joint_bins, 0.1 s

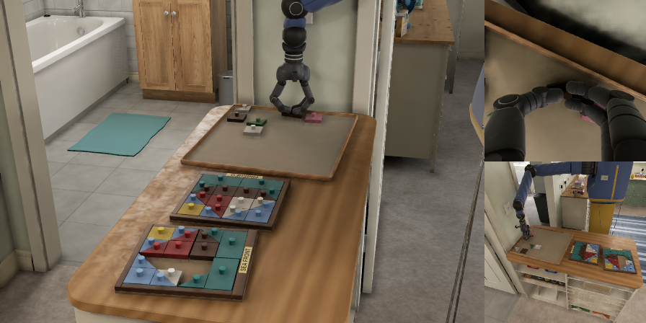R joints 97 78 -123 85 -63 3 -95, 607 -799 22, 2 0 -100, -98 -21 -2, 2, tips 0 -14 158, 15 10 160, -15 10 160. Torso joints 831. Base. Camera 439 1244 777, 15 -90 -42, -99 -16 -2

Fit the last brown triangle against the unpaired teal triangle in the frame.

130 129 130 130 125 127 128 0 128 128 128 128 128 128 128 128 128 128 128 128 128
